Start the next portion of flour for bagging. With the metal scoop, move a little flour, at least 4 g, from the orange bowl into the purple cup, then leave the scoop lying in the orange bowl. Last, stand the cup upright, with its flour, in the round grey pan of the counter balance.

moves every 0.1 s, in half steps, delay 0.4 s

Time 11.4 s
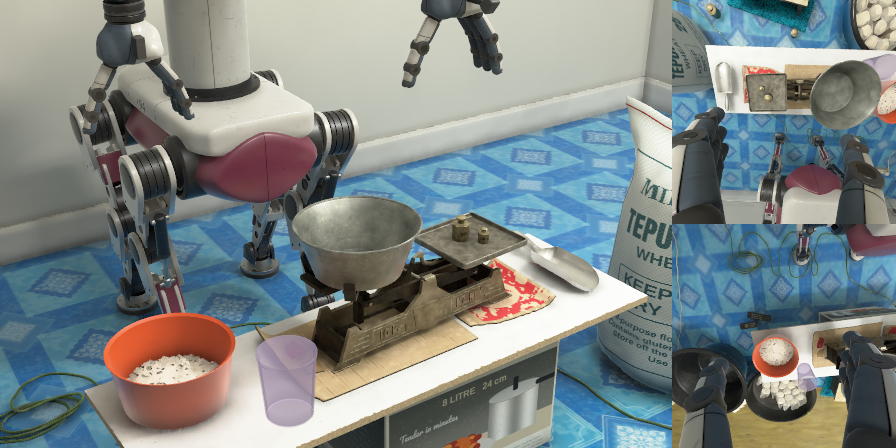C526 R420619591500600500586500550126t500425645i523574647m500574647r477574647e436483586 L540608604500600500414500450126t500576645i523426647m500426647r477426647e558491655

hold
R500508502 L498512502502500502500e467484478
R498526502502500502500e525532491 L496530503504500502500e420474446
R498540502e540548489 L498542500e398480429
R500542500504500501500e546554490 L502538498e401492439
R498534504504500501500e534546490 L504518497496500498500e414494459
R498518502 L502498496e432488477
L500490498e459492489
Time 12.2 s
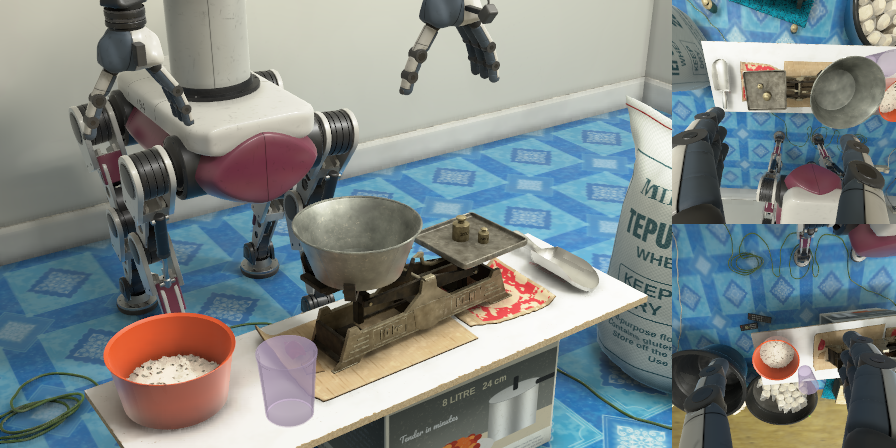C526 R420624591499600501586500550126t500425645i523574647m500574647r477574647e441489584 L539614604499600502413500450126t500576645i523426647m500426647r477426647e545488645

L500498502500500500500
L500504500
hold
hold
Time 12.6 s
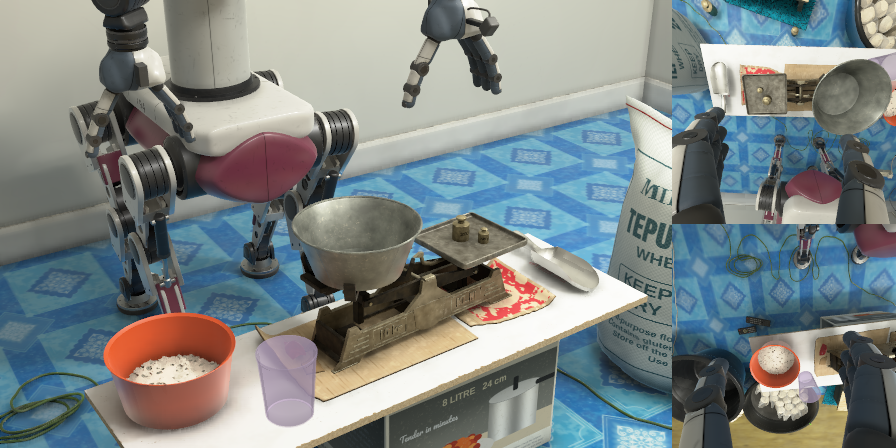C526 R419628592499600503586500550126t500425645i523574647m500574647r477574647e445495583 L540615604500600500413500450126t500576645i523426647m500426647r477426647e531486639

L498502500
L495506495498502504500
L486510486493504507500
L477514475488506513500e522514499
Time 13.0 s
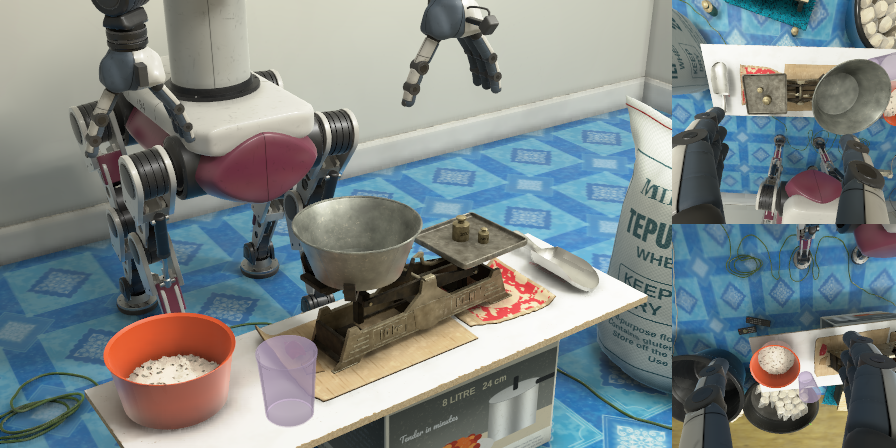C526 R419628592499600503586500550126t500425645i523574647m500574647r477574647e445495583 L540615604500600500413500450126t500576645i523426647m500426647r477426647e530486639

L468520464484510516500e531524496
L464522453480512518500e543530497
L465520443473512519500e554536503
L466520437469510520500e564544506
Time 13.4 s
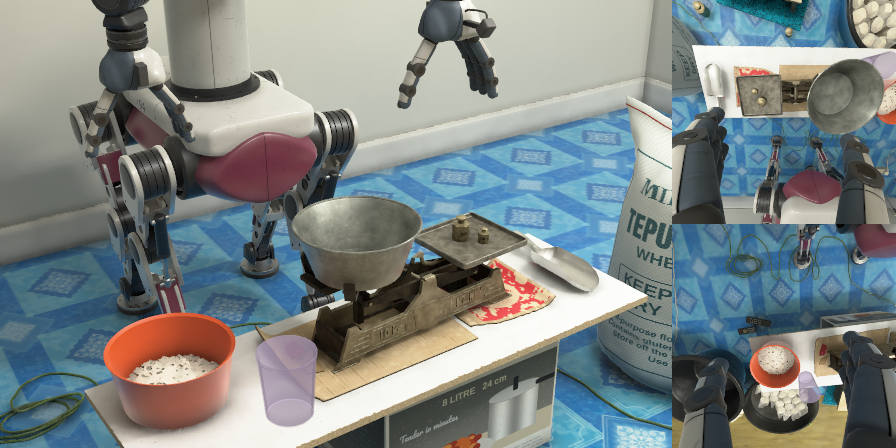C526 R419629592499600503586500550126t500425645i523574647m500574647r477574647e445495583 L537617601495600495412493452126t500576645i523426647m500426647r477426647e533488639

L475520430465508518500e569552509
L489518428462504513500e573560513
L507516426461498509500e578568520
L531518433463494503500
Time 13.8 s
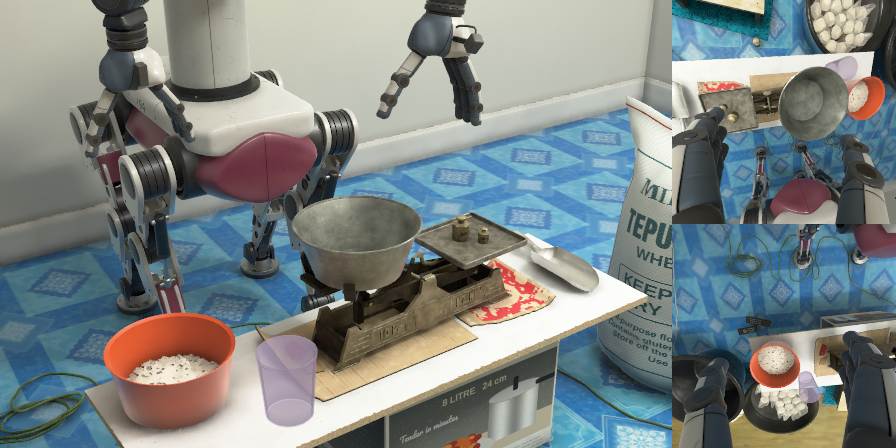C526 R419629592499600503586500550126t500425645i523574647m500574647r477574647e445495583 L529621589481596479411474463126t500576645i523426647m500426647r477426647e543496639

L555526445469488494500
L580532458473484487500e577584544
L601540481482480482500e580590556
L622556509495478479500e575592564
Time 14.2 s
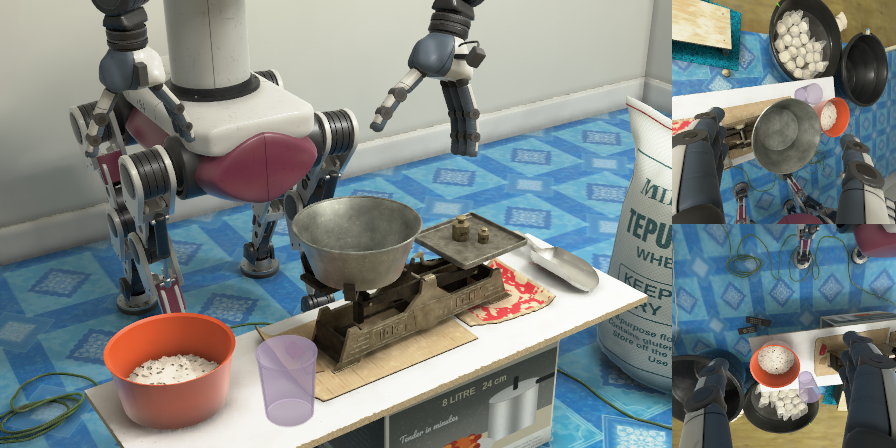C526 R419629592499600503586500550126t500425645i523574647m500574647r477574647e445495583 L530625573475586455413460472126t500576645i523426647m500426647r477426647e558509642

L631568535505478478500e564590569
L633574561515478478500e555584574
L628576587525482481500e547576576
L617580608532486486500e541570578
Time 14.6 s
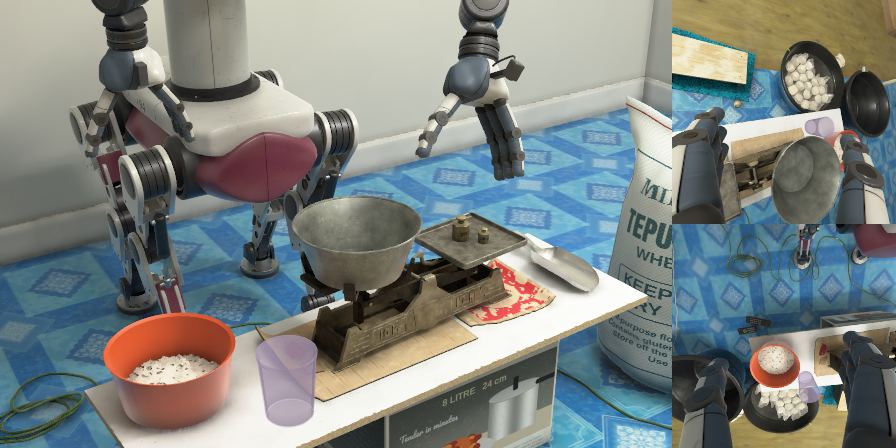C526 R419629592499600503586500550126t500425645i523574647m500574647r477574647e445495583 L551634568492582443412467465126t500576645i523426647m500426647r477426647e573527651

L604576622535490490500e533560577
L588568630537494497500e525552576
L572560632536498501500e519542571
L556552628533500506500e514536564
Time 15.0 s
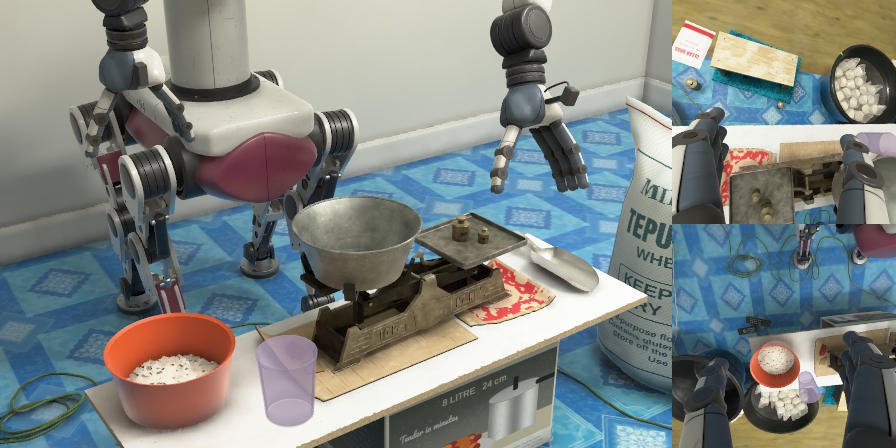C526 R419629592499600503586500550126t500425645i523574647m500574647r477574647e445495583 L578650585510590457415485450126t500576645i523426647m500426647r477426647e583543667

L543542618529500510500e511528558
L533530605525502511500e508520551
L523524590521502511500e505516543
L516516568515502510500e502512532
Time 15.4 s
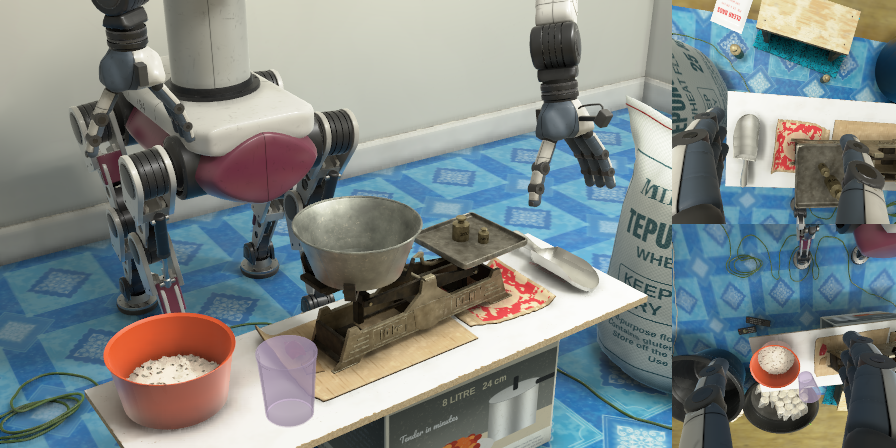C526 R419629592499600503586500550126t500425645i523574647m500574647r477574647e445495583 L594663614510598482416499445126t500576645i523426647m500426647r477426647e587552683

L510510550511502507500e501508524
L504506529
L502504512504500501500
R500500500
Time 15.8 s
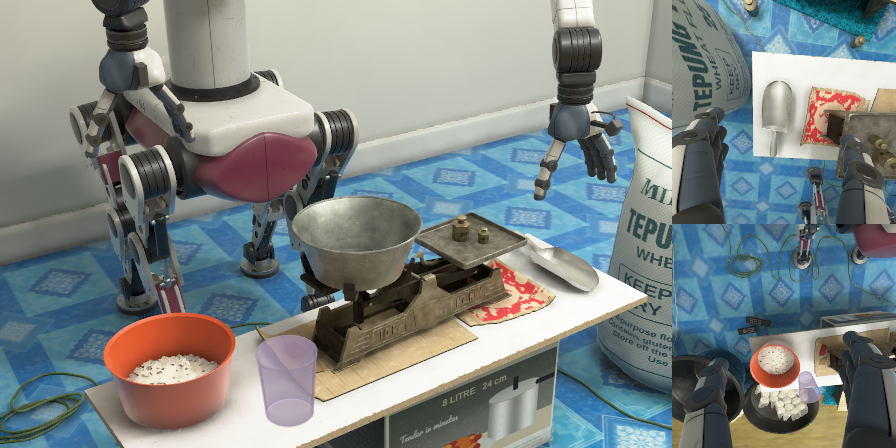C526 R419629592499600503586500550126t500425645i523574647m500574647r477574647e445495583 L599669634502600497416500446126t500576645i523426647m500426647r477426647e588556693

L500498500
hold
hold
R502500500
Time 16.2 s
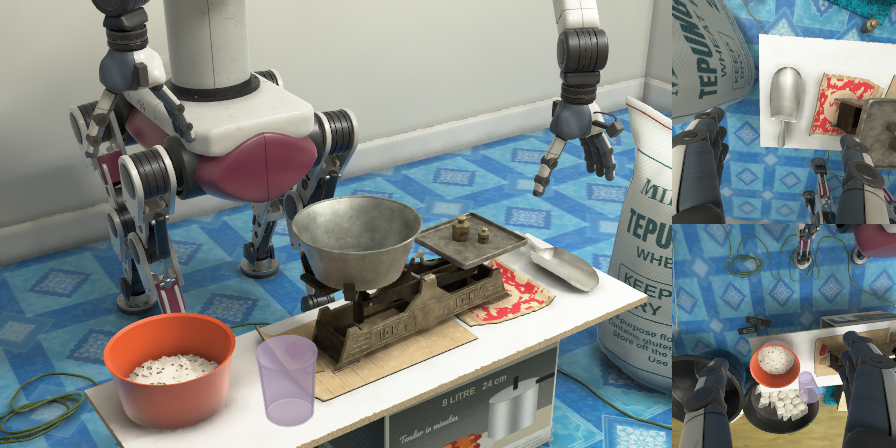C526 R419629592499600503586500550126t500425645i523574647m500574647r477574647e445495583 L600669638500600500415500447126t500576645i523426647m500426647r477426647e589556694

R508502503500506498500
R519508508503516494500
R534514514503530488500
R550518516506544483500e481516477
R568520521509558479500
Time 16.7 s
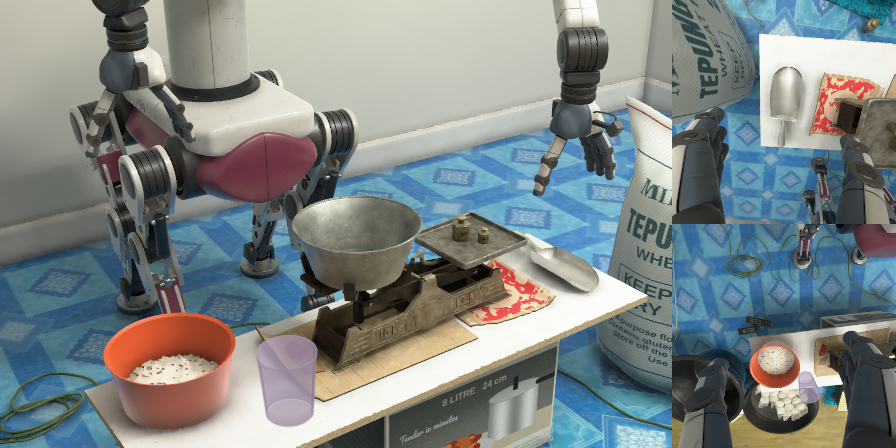C526 R420629592499600503587499549126t500425645i523574647m500574647r477574647e445495583 L600669638500600500415500447126t500576645i523426647m500426647r477426647e589556694

R580520524511572473500
R592516522516586470500e457534458
R599510517522598469500e453538458
R606500509528608467500e445540457
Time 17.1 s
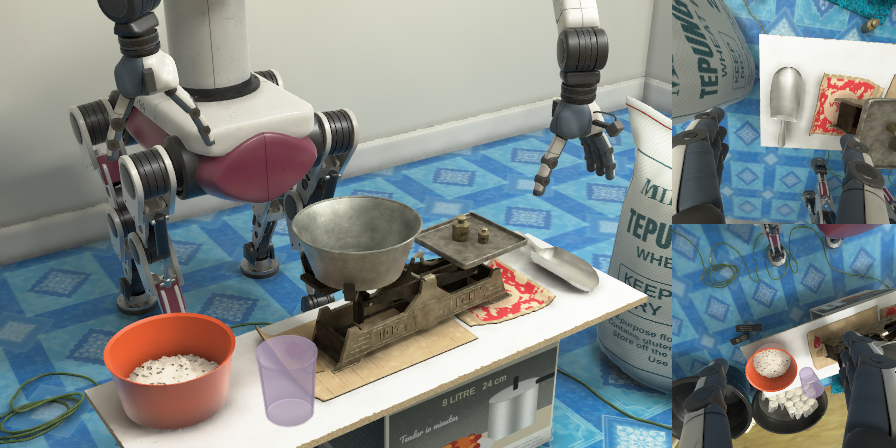C526 R431632596512599506597488520126t500425645i523574647m500574647r477574647e442498578 L600669638500600500415500447126t500576645i523426647m500426647r477426647e589556694

R605492499535618466500e437544456
R600484487541626465500e431550457
R590478471545630463500e428554461
R578472457549632462500e424556464
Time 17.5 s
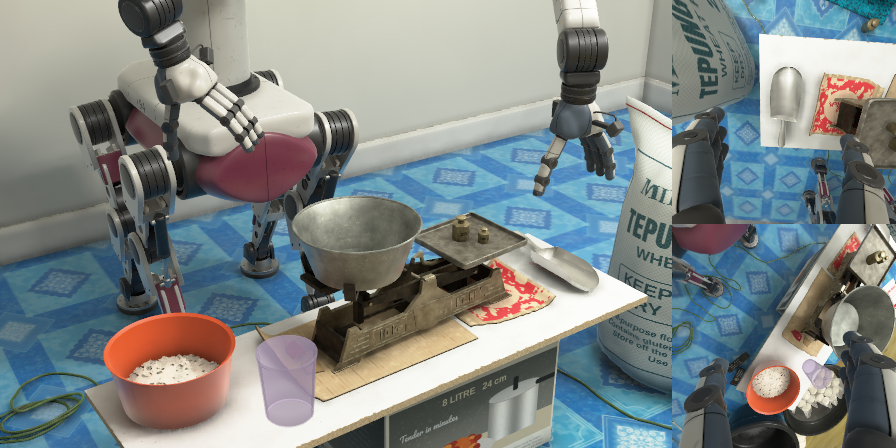C526 R452634599536593503582470451126t500425645i523574647m500574647r477574647e433505570 L600669638500600500415500447126t500576645i523426647m500426647r477426647e589556694

R562468443551634460500e419556468
R543466435553632460500e418554476
R523468428553628462500e420552482
R505472426551624462500e423548488
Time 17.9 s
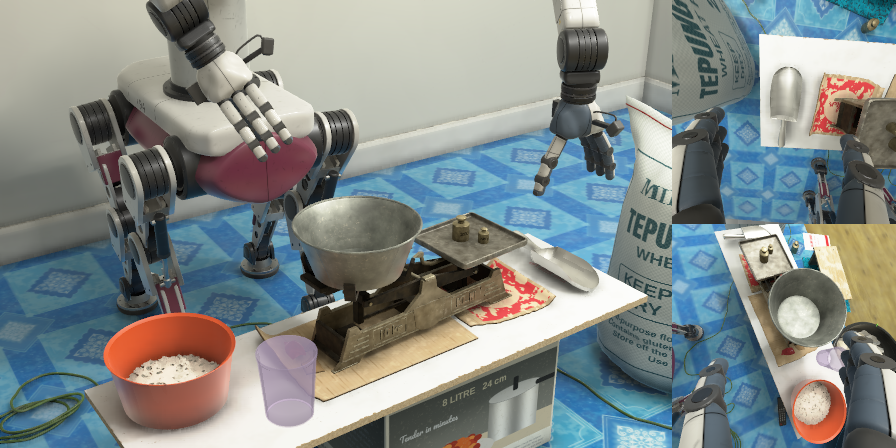C526 R472630594555583487499485401126t500425645i523574647m500574647r477574647e419515562 L600669638500600500415500447126t500576645i523426647m500426647r477426647e589556694

R489476428547616464500
R478478433540608467500
R469482442536598470500
R466486449532588474500 L500502500
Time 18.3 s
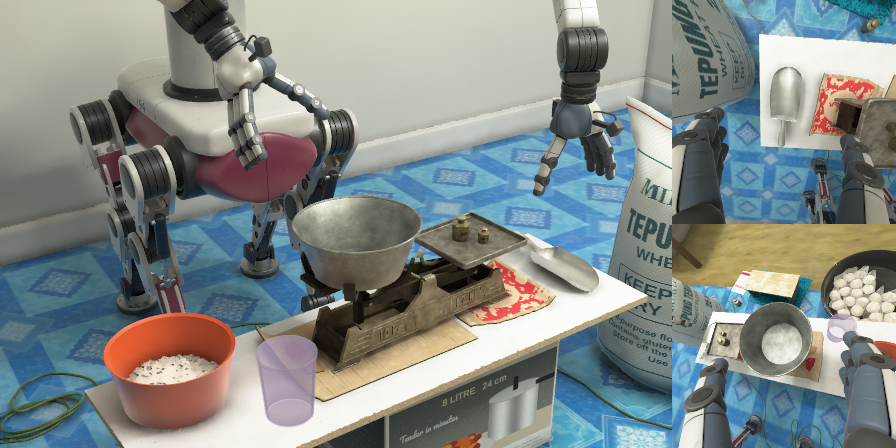C526 R477623578553577465421530447126t500425645i523574647m500574647r477574647e403526558 L600669638500600500415500447126t500576645i523426647m500426647r477426647e589556694

R465488457525576477500
R468490468518562482500
R473494476514546488500
R482496484509532491500
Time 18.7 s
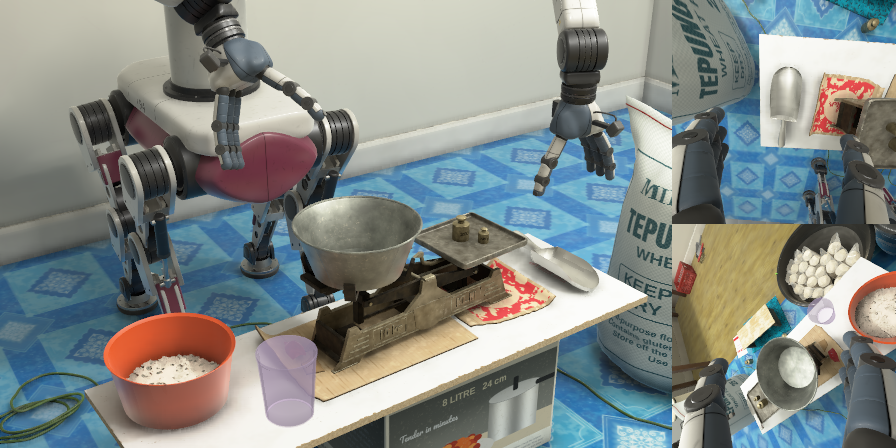C526 R471619565539579452419554523126t500425645i523574647m500574647r477574647e389533558 L600669638500600500415500447126t500576645i523426647m500426647r477426647e588556694

R491498491505516495500
R496500498502506498500
hold
hold
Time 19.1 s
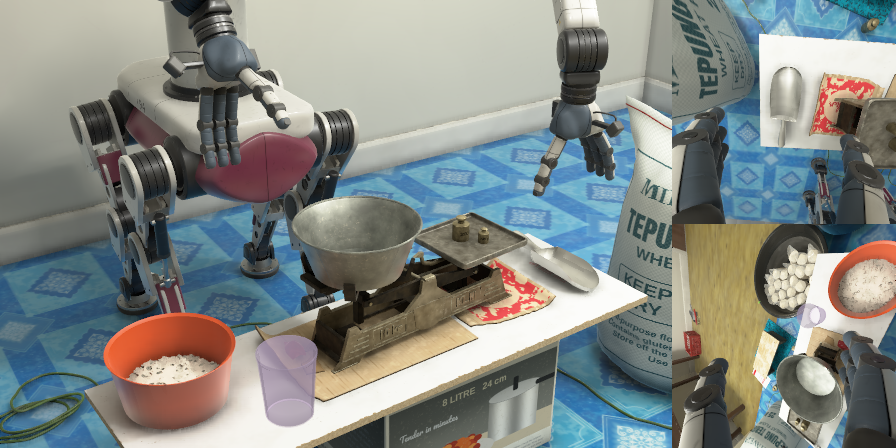C526 R465618560529581449439557555126t500425645i523574647m500574647r477574647e384535559 L600669638500600500415500447126t500576645i523426647m500426647r477426647e588556694

L500510500t500498500i500502500m500502500r500502500
L500524500t500490500i500510500m500510500r500510500
L500544500t500488500i500512500m500512500r500512500
L500560500t500489500i500511500m500511500r500511500
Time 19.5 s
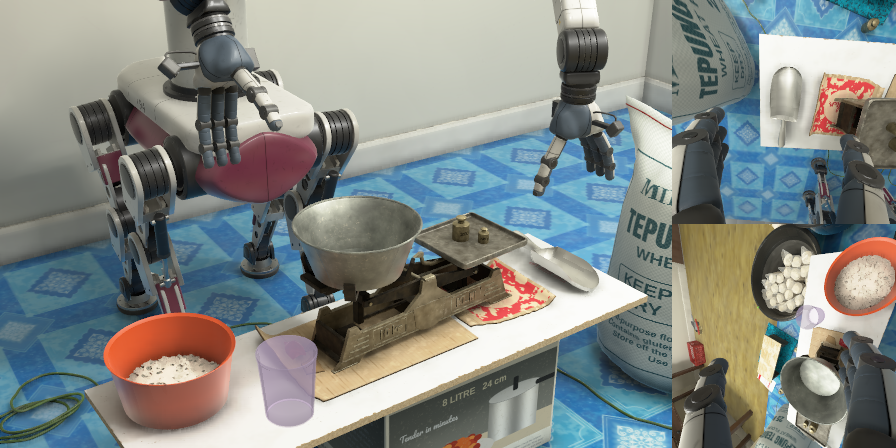C526 R464618559528581449441557558126t500425645i523574647m500574647r477574647e383535559 L600669638500600500415500447126t500576645i523426647m500426647r477426647e588556694

L500568500t500497501i500501500m500501500r500501500
L500566500t500502500i500502500m500502500r500502500
L500550500t500500499
L500532500t500498499
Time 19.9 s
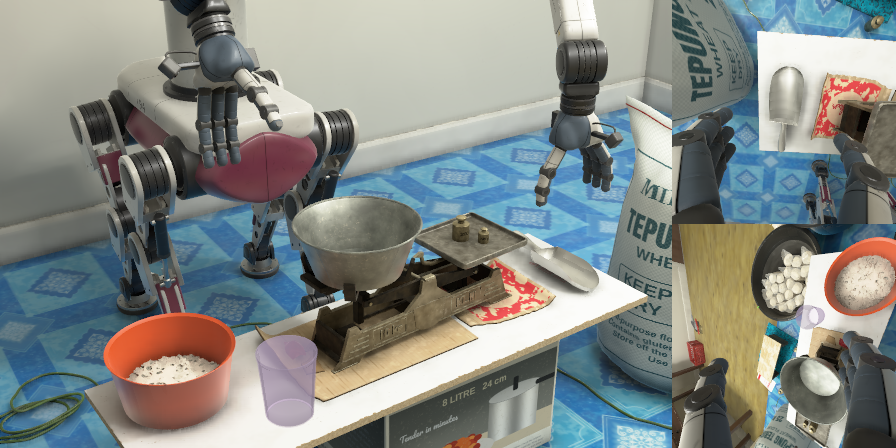C526 R464618559528581449441557558126t500425645i523574647m500574647r477574647e383535559 L600678638500600500415500447109t500565645i523438647m500438647r477438647e586562690

L500514500t500496500
Lt500492501i500504500m500504500r500504500
Lt500498500i500501500m500501500r500501500
Lt500494500i500503500m500503500r500503500
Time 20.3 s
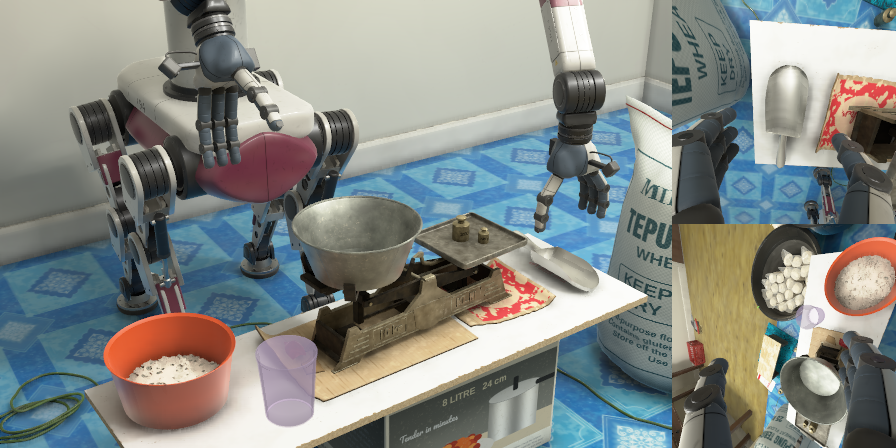C526 R465618559528581449441557558126t500425645i523574647m500574647r477574647e383535559 L600689638500600500415500447108t500565645i523439647m500439647r477439647e583570686

Lt500501499i500499500m500499500r500499500
L500506500t500498500i500504500m500504500r500504500
L500516500t500498500i500504500m500504500r500504500
L500532500t500496500
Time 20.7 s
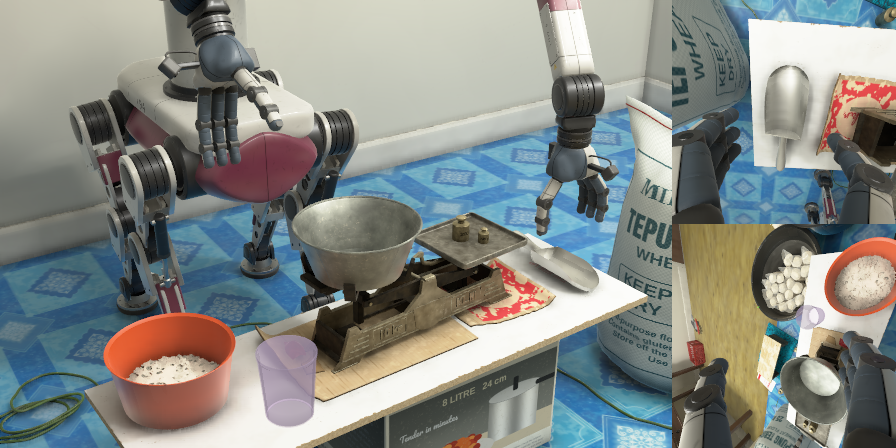C526 R464618559528581449441557558126t500425645i523574647m500574647r477574647e383535559 L600689638500600500415500447100t500559646i523442647m500442647r477442647e582570686

L500552500i500503500m500503500r500503500
L500562500
L500560500t500499500
L500550498t500491500i500505500m500505500r500505500
L500544498t500499500i500501500m500501500r500501500
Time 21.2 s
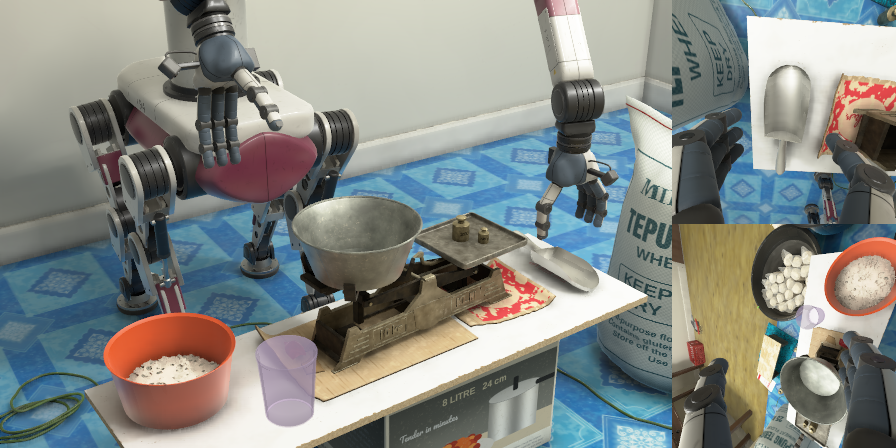C526 R464618559528581449441557558126t500425645i523574647m500574647r477574647e383535559 L600694638500600500415500447094t500557645i523445647m500445647r477445647e579576683

L502534500t500492500i500505500m500505500r500505500
L500524502t500502500i500498500m500498500r500498500
L500512500
L500506500
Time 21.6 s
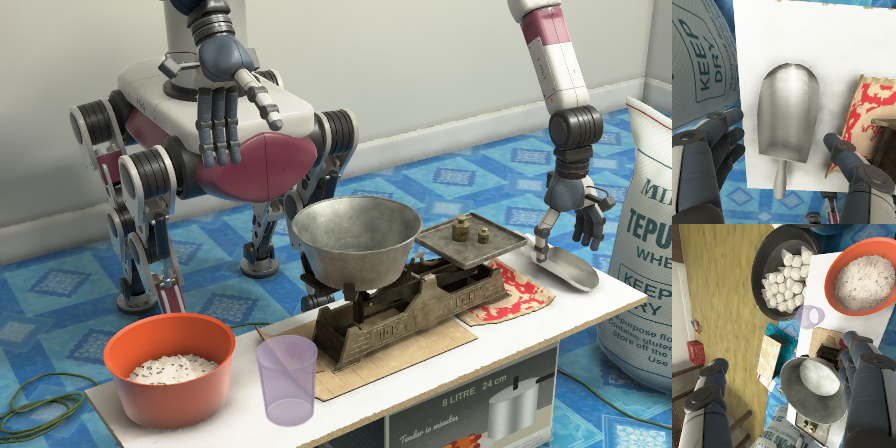C526 R465618559528581449441557558126t500425645i523574647m500574647r477574647e383535559 L600706637500600500415500447088t500553645i523448647m500448647r477448647e570587678

L502502500500500500500i500499500m500499500r500499500
hold
hold
Lt500496500i500504500m500504500r500504500
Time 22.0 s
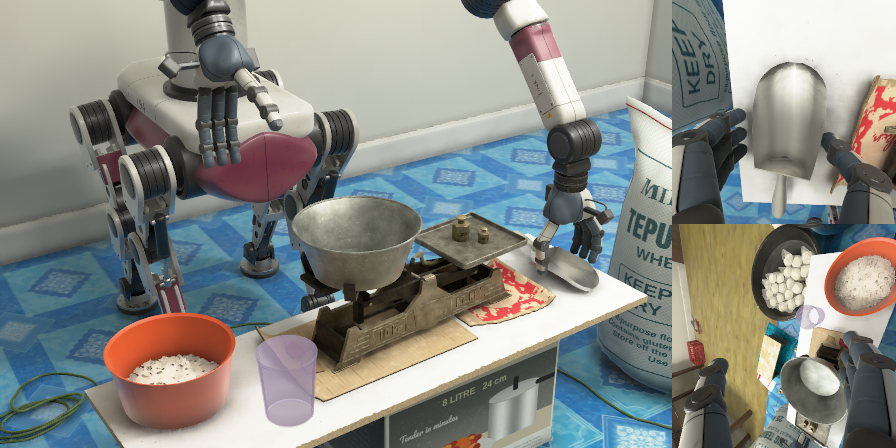C526 R465618559528581449441557558126t500425645i523574647m500574647r477574647e383535559 L600710638500600500415500447088t500553645i523448647m500448647r477448647e566591676

Lt500488500i500511500m500511500r500511500
Li500511500m500511500r500511500
Li500512500m500512500r500512500
Li500512500m500512500r500512500
Lt500507500i500500499m500500499r500500499
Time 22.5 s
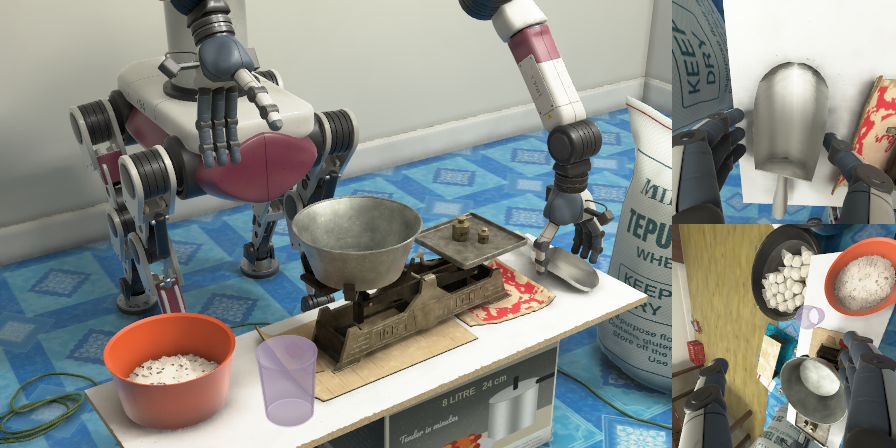C526 R464618559528581449441557558126t500425645i523574647m500574647r477574647e383535559 L600711638500600500415500447086t500553645i523449647m500449647r477449647e565592676

Lt500497500i500501500m500501500r500501500
Lt500486498i500503499m500503499r500503499
Lt500479497i500510499m500510499r500510499
Lt500482498i500511499
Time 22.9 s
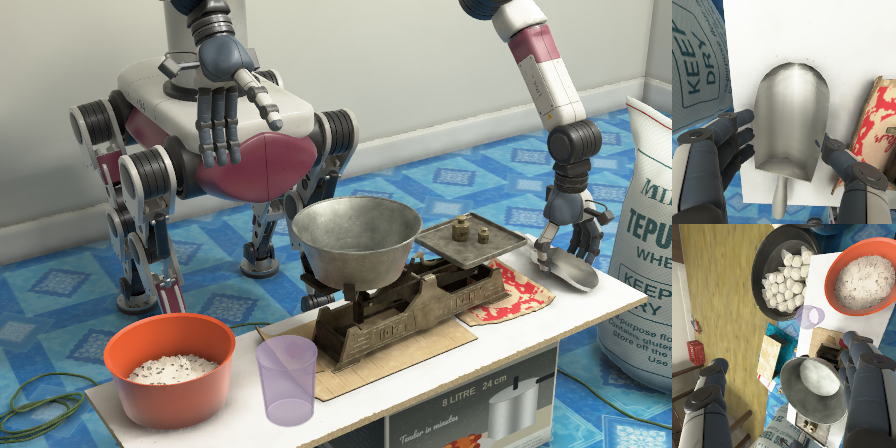C526 R465618559528581449441557558126t500425645i523574647m500574647r477574647e383535559 L600711638500600500415500447068t500546646i523460647m500460647r477461647e565592676

Lt500479497i500517498m500517498r500517498
hold
hold
Rt500504500i500496500m500496500r500496500 L500492500r500515498
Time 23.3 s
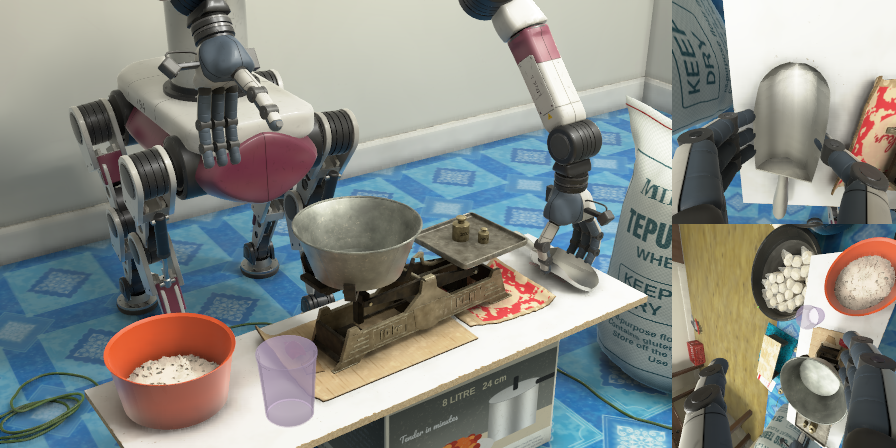C526 R465618559528581449441557558126t500425645i523574647m500574647r477574647e383535559 L600711638500600500415500447066t500543645i523460646m500460647r477460647e565592676

R502500500t500512500i500488500m500488500r500488500 L500484500
R504500502 L500472500
R506502503t500510499i500489499m500489499r500489499 L496460499500498500500
R506504503t500507499i500489499m500490499r500490499 L495442495500492500500
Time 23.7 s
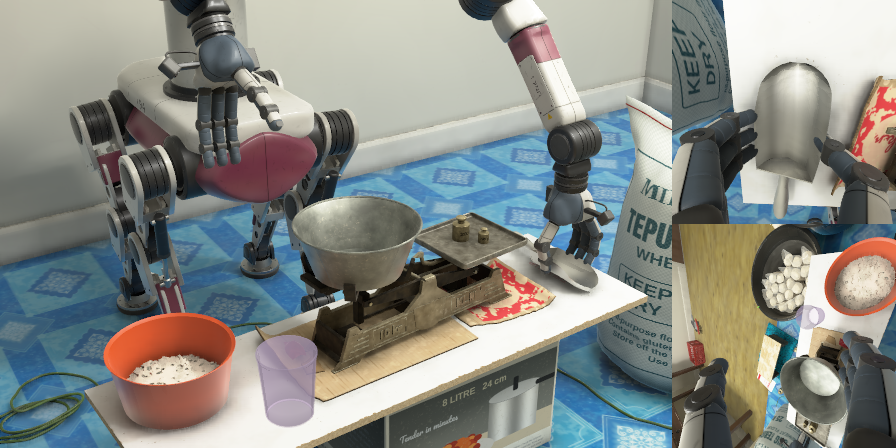C526 R465618559528581449441557558126t500425645i523573647m500573647r477573647e383535559 L600710637500600500415500447065t500544645i523462647m500462647r477462647e566591676

R507504505t500506500i500489500m500489500r500489500 L491428493500484502500
R509504505t500506500i500488500m500488500r500488500 L485420492500478502500
R509504505t500507500i500487500m500487500r500487500 L479418489500472502500
R509504507t500508500i500488500m500488500r500488500 L476416485502466502500
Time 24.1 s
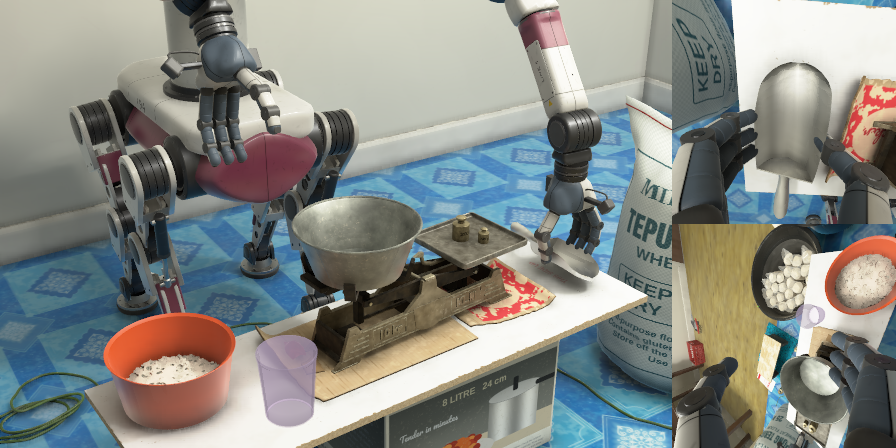C526 R466618560528581449441557558103t500438645i523558647m500558647r477558647e384536559 L599702637501600500417500445065t500544645i523462647m500462647r477462647e575581680

R509504507t500509499i500495500m500495500r500495500 L474416485502462502500
R511504505t500509499i500495500m500495500r500495500 L472416482502462500500
R511504505t500510500i500496500m500496500r500496500 L468416480500462500500
R509504505t500511500 L463420475500462502500
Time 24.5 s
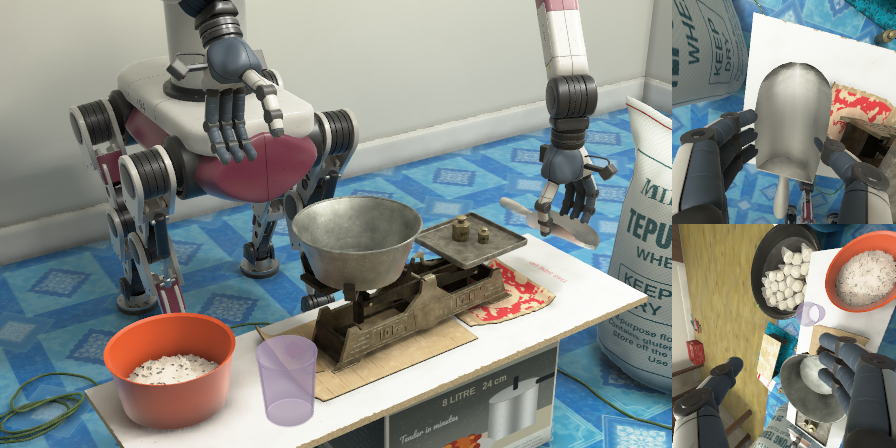C526 R467619561528581449441557558082t500444645i523544646m500544646r477544646e387537559 L595685635500600500429500429065t500544645i523462647m500462647r477462647e584566685

R509504507t500502500 L453426470502462502500
R509504507t500511499i500493499m500493499r500493499 L442430462502464502500
R509504505t500501500i500499500m500499500r500499500 L435434457500464502500e502478484
R509504505t500510499i500496500m500495500r500495500 L427438454500464500500e499482476
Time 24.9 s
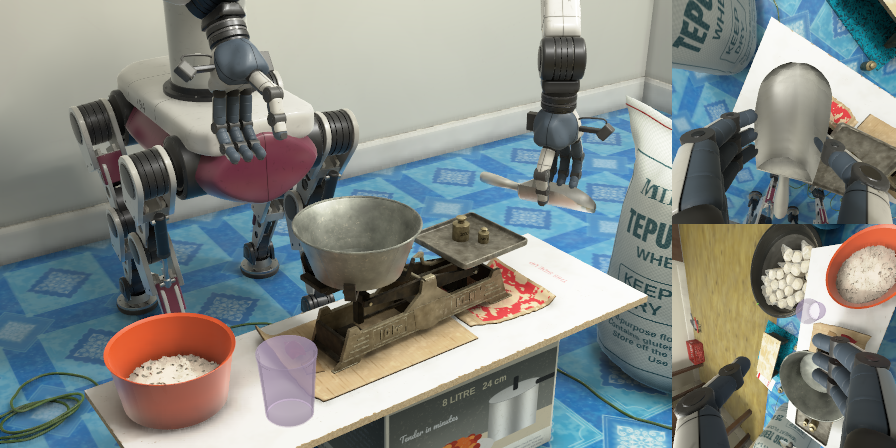C526 R470620562528581449441557558067t500454645i523539646m500539647r477539647e390537558 L588667630501600499452500412065t500544645i523462647m500462647r477462647e588554689

R511504505t500501500i500503500m500503500r500503500 L423442452500464500500
R511504505i500502500m500502500r500502500 L422442450500464502500
R509504507 L420446450500464502500
R509504507 L418458447502466502500
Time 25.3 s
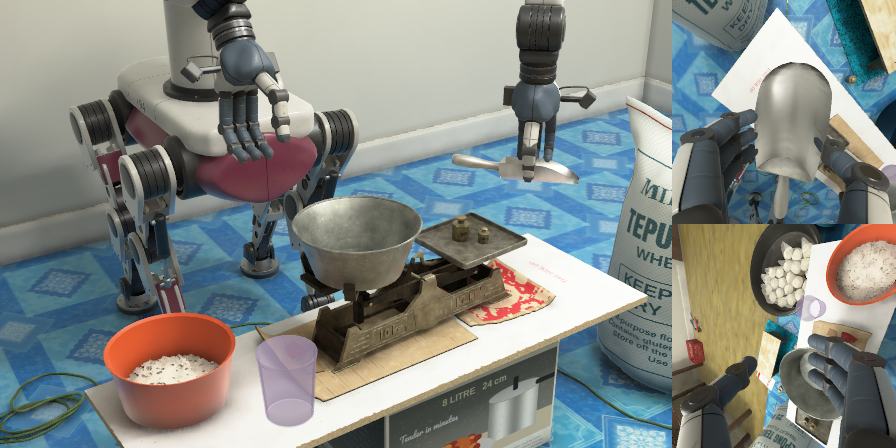C526 R472621564528581449441557558058t500460645i523536646m500536646r477536646e393539558 L575653622500600500477500403065t500544645i523462647m500462647r477462647e589548685

R509504505 L414466445502466502500
R511504505 L412476445500466500500
R509504505 L410484444500466500500
R509504505 L409490442500468502500e457514428
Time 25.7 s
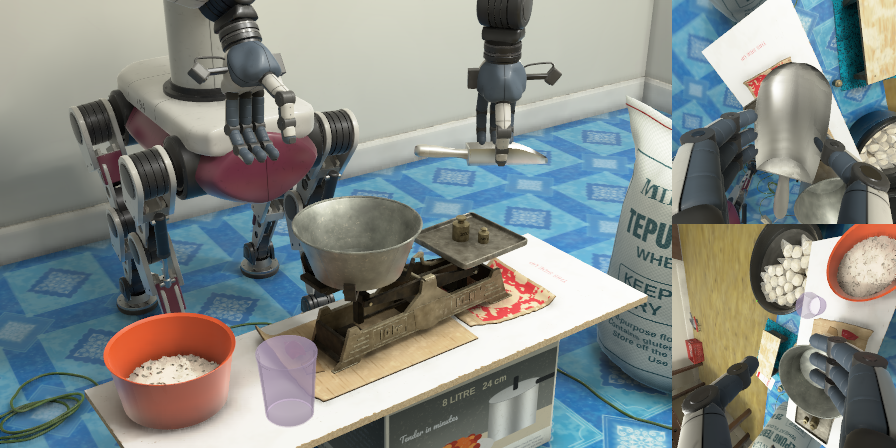C526 R474622565528581449441557558059t500461645i523537646m500537646r477537646e396540557 L558642611500600500503500400065t500544645i523462647m500462647r477462647e586545675

R511504505 L407494442500468502500e452518429
R511502507 L407492442498466500500
R509504507 L409494442500466500500
R509504505 L411492442500468500500
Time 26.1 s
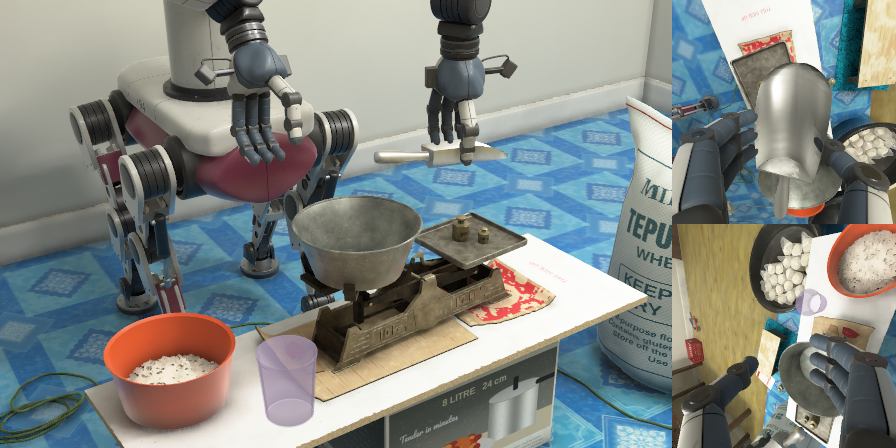C526 R476623566528581449441557558059t500461645i523537646m500537646r477537646e399540557 L539638599500600501527500404065t500544645i523462647m500462647r477462647e578546659

R507504505 L414492447498470502500
R505504505 L425494454498474502500
R506502503 L440496462500480500500
R504500502 L459496473500486500500
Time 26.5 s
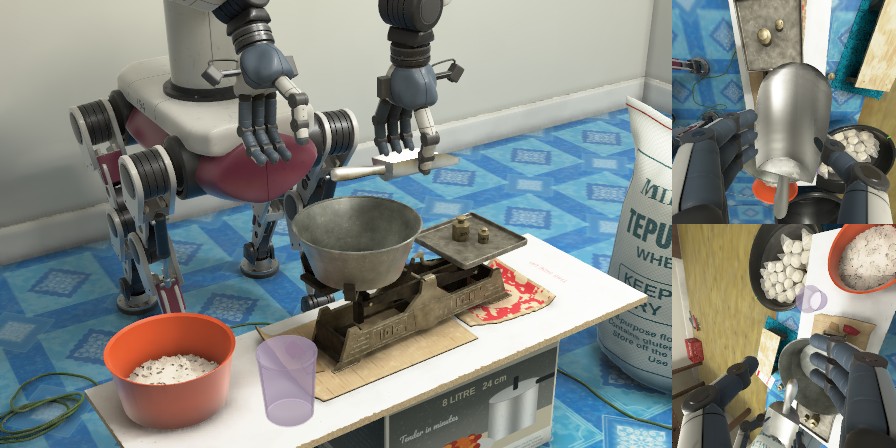C526 R478623567528581449441557558059t500461645i523537646m500537646r477537646e402541557 L519637587500600501550501413065t500544645i523462647m500462647r477462647e565548644

R502500502 L476498485498492500500
L489498495498496500500
hold
hold
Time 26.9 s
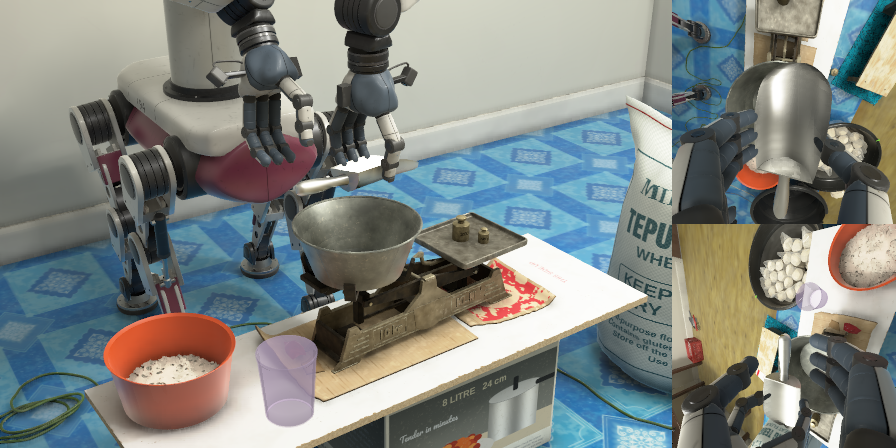C526 R479624568528581449441557558059t500461645i523537646m500537646r477537646e404542558 L506636578500600501563500422065t500544645i523462647m500462647r477462647e555550635

hold
R502506496t500505500i500495500m500495500r500495500
R507512493498500498500
R512522487
R512532483499500496500t500505500i500495500m500495500r500495500
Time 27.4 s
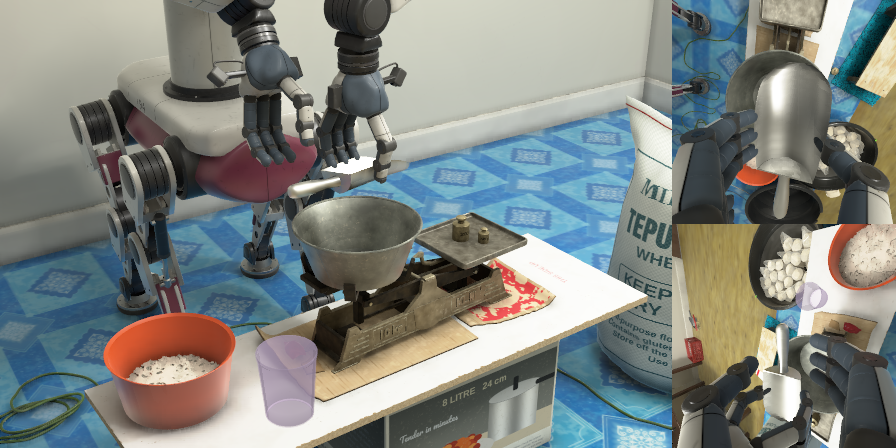C526 R480624568528581449441557558059t500461645i523537646m500537646r477537646e404542558 L505636578500600500564500424065t500544645i523462647m500462647r477462647e554550634

R514534482t500505500i500495500m500495500r500495500
R514532482501500496500 L500500500
R512530483t500505500i500495500m500495500r500495500
R508526483t500505500i500496500m500495500r500495500
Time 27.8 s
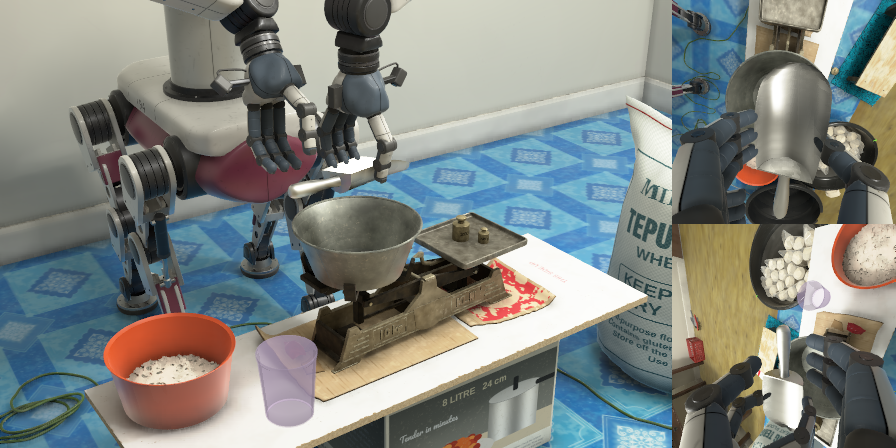C526 R482628566530580448442558557050t500466645i523532646m500533646r477533646e405545558 L505636578500600500564500423065t500544645i523462647m500462647r477462647e554550634

R506518487i500496500
R505510493t500505500i500496500m500496500r500496500
R502504498t500505500i500496500m500496500r500496500
Ri500496500m500496500r500496500
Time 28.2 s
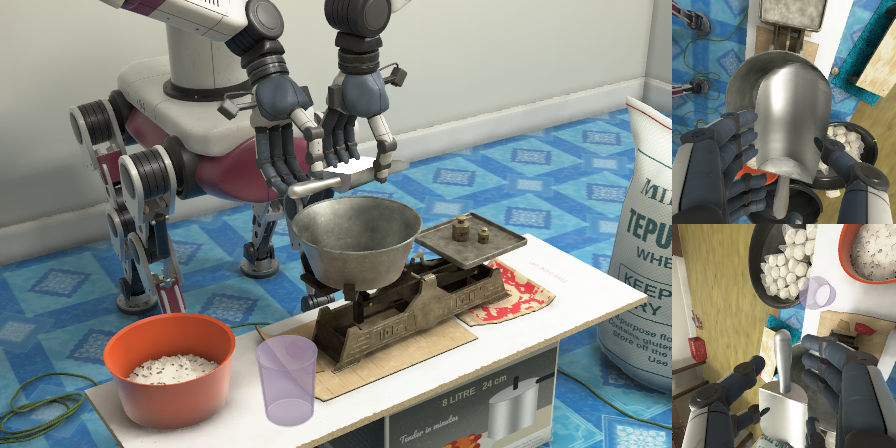C526 R484635562531580448443559557039t500471645i523527646m500527646r477527646e406549558 L505636578500600500564500423065t500544645i523462647m500462647r477462647e554550634

Rt500504500i500496500m500496500r500496500
R500500500t500504500i500496500m500496500r500496500
Rt500504500i500496500m500496500r500496500
Rt500504500i500496500m500496500r500496500
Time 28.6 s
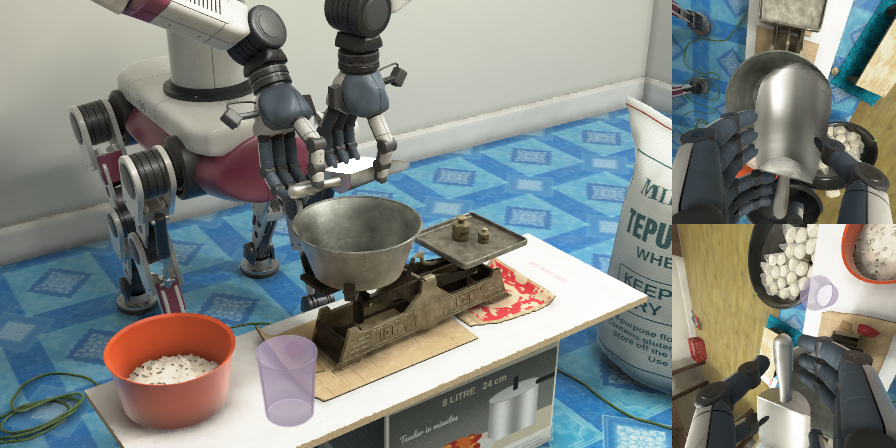C526 R485636561531580448443559557030t500476645i523523646m500523646r477523646e406550558 L505636578500600500564500423065t500544645i523462647m500462647r477462647e554550634

Rt500504500i500496500m500496500r500496500
Rt500504500i500496500m500496500r500496500
Rt500499500i500501500m500501500r500496500
Ri500501500m500501500r500496500
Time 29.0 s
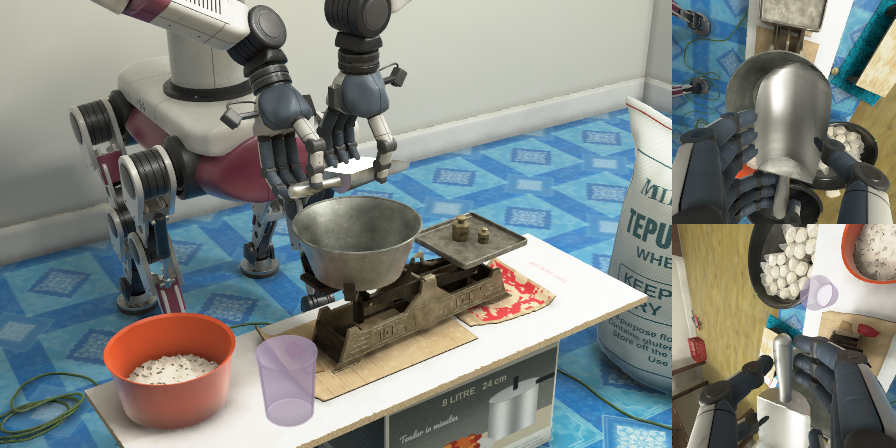C526 R485636561531580448443559557021t500479645i523519646m500518646r477518646e406550558 L505636578500600500564500423065t500544645i523462647m500462647r477462647e554550634

Rr500496500
Rt500502500i500499500m500499500r500501500 Lt500489499i500507499m500507499r500507499
R500498500t500511496i500494498m500494498r500496498 L500498500t500499500i500500501m500500501r500500501
Rt500520492i500489496m500489496r500491496 Lt500501500i500498500m500498500r500498500
R500496500r500490496 L500496500t500502500i500497500m500497500r500497500
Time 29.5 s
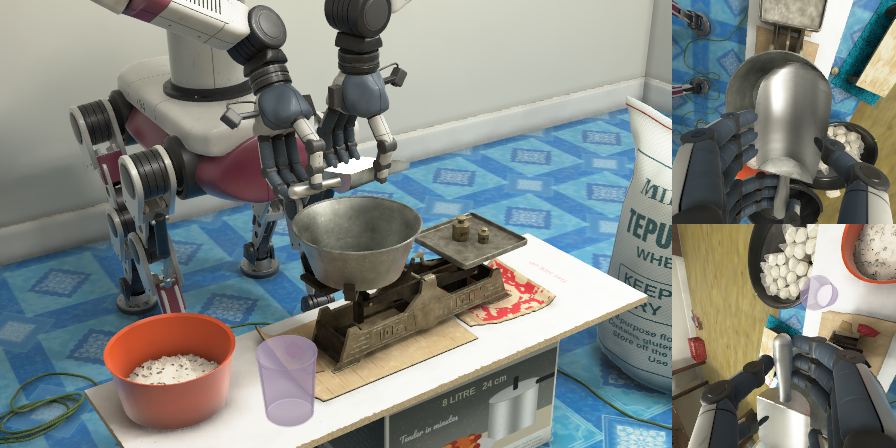C526 R485636561531580448443559557022t500479645i523519647m500518647r477514647e406550558 L505636578500600500564500424065t500545645i523462647m500462647r477462647e554550634

L500496500t500503500i500497499m500497499r500497499
Ri500490497r500490496 L500494500t500508500i500490500m500490500r500490500
R496500498498500502500t500518493m500490497 L502488500t500518500i500483500m500483500r500483500
R491500495t500520491i500489497m500489497r500488496 L504478502t500515500i500485500m500485500
R479494491495500505500t500523489i500488496m500488496r500487495 L511462507t500507500
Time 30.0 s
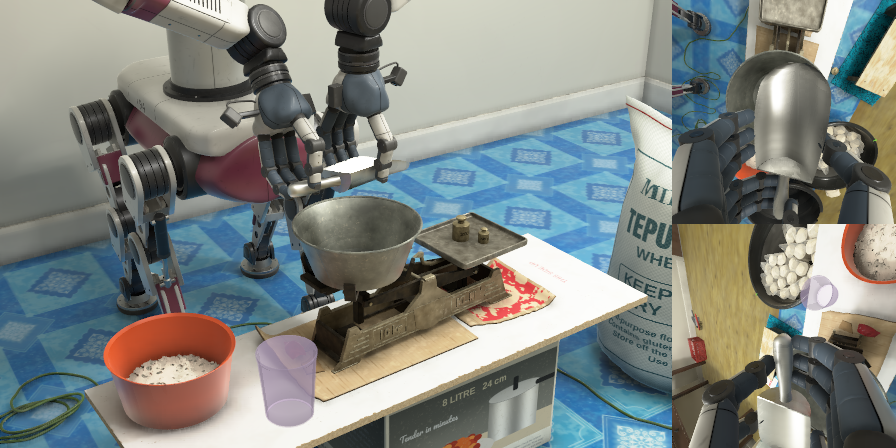C526 R485636561531580448443559557017t500482644i523517646m500516646r477513646e406549558 L505635578500600500564500423071t500547645i523459647m500458647r477459647e554549634

R464488483493500511500t500524488m500487495r500486494 L524446515
R449480475488500517500 L543446528
R434474467485502520500 L565460541
R420470462483502524500 L580474550
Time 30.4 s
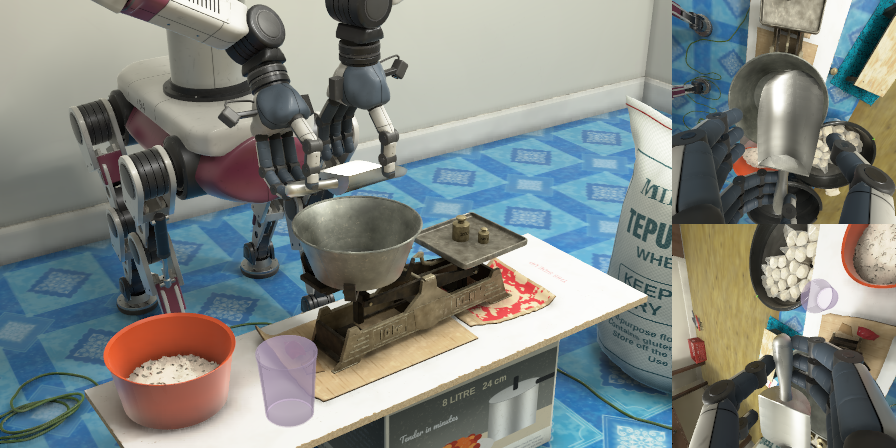C526 R483635560529579447442559556016t500482644i523516646m500516646r477513646e406549558 L506630578500600500564500423100t500561645i523443647m500443647r477443647e556547635

R411466456480500528500 L586480555
R407470456478500529500 L587482557e565490579
R405476456478502528500 L589484560
R405488456478502528500 L589486558
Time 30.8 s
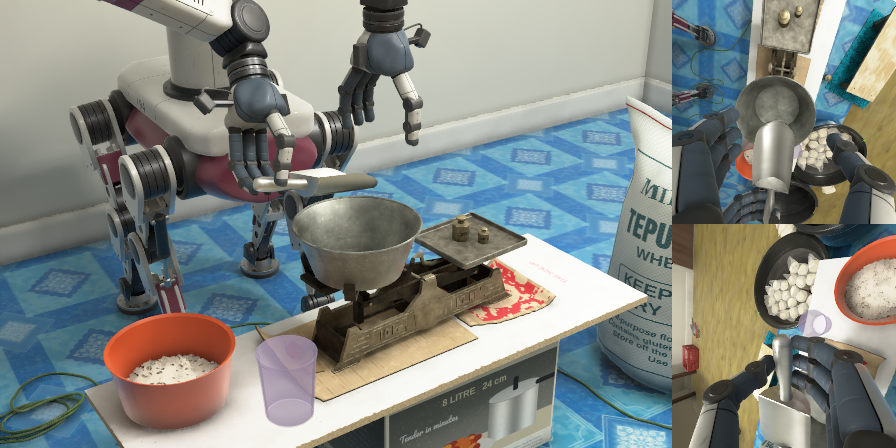C526 R469630553518577438434556550016t500482644i523516646m500516646r477513646e400542558 L519621586500600499564499423099t500559645i523442647m500442647r477442647e568540645

R403502455478502528500 L586486555
R405514458481500526500 L571488545
R405526458481500524500 L548492532
R406538460481500524500 L528494518
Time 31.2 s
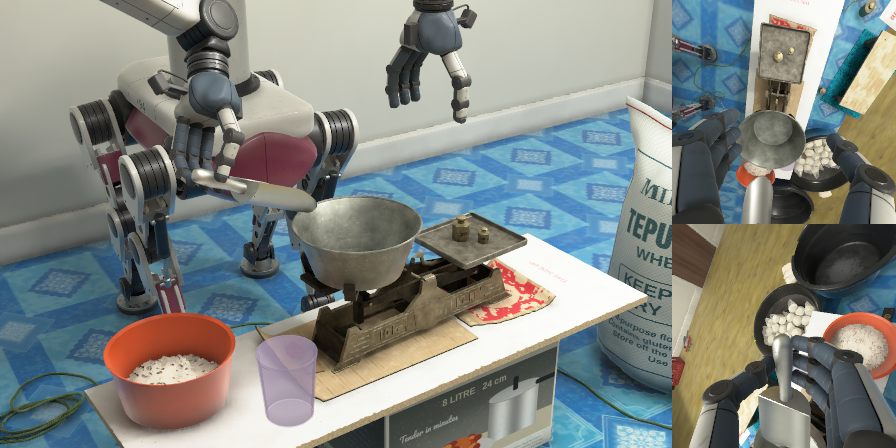C526 R448625543503568427423548542016t500482644i523516646m500516646r477513646e390537558 L537618599500600499564499423100t500559645i523442647m500442647r477442647e580537662

R410546462481502524500
R421552468481502522500
R435558476484500518500 L500500500
R454562484486500516500
